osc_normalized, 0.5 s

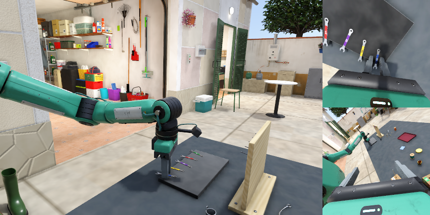R 379 -361 331, 41 83 -39, 76 -54 -35, 110. L 651 426 24, 1 0 -100, 1 -100 0, 20. Camera 813 -145 388, -29 92 -24, 95 31 1

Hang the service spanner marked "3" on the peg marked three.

[-0.001, -0.002, 0.000, 0.000, 0.000, 0.000, -1.00, 0.004, -0.004, -0.009, -0.004, 0.005, -0.001, 1.00]
